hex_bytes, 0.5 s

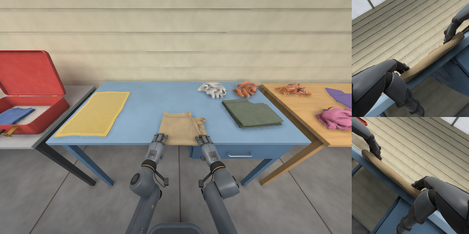R 133 555 350, -15 71 69, -15 -70 69, 95, tips 16 -9 123, 29 103 124, 6 104 125, -18 103 121. L -69 549 357, 16 70 70, -14 72 -68, 95, tips 17 9 123, 29 -102 124, 6 -103 125, -18 -102 121. Base. Head 0 43. Camera 1358, 0 68 73, 100 0 0

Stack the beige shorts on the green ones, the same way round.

8147AB7C980080080009F8008008008008008008007F47F880080080081C86C7A980080080007C8008008007FE8138058008147FD800800800800800800800800
